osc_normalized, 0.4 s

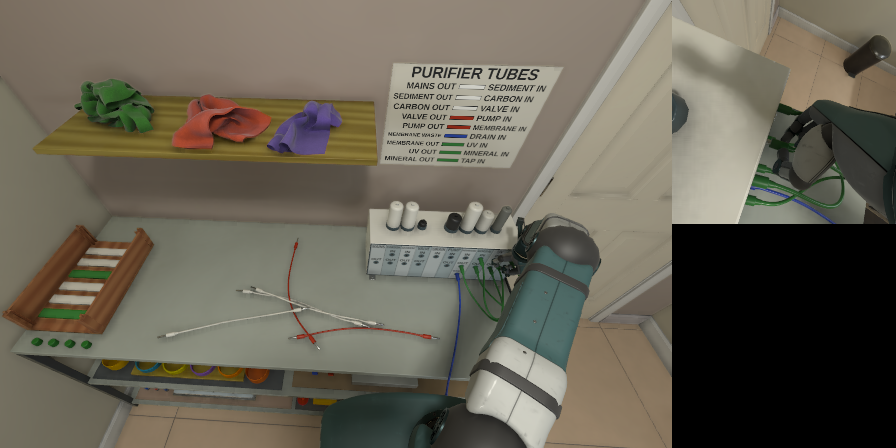R 614 -347 928, 31 50 -81, -25 -78 -58, 1, tips 14 35 106, 18 56 108, 7 44 65. Base. Head 2 48. Camera 18 177 1794, 67 2 -74, 4 -100 0

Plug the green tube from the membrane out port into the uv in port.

[-0.004, 0.000, 0.016, -0.003, -0.005, -0.003, 0.74, -0.003, -0.068, 0.016, -0.015, 0.089, 0.017, 0.000, -0.001, 0.031, 0.001, 0.000, 0.001, 0.000, 0.000]
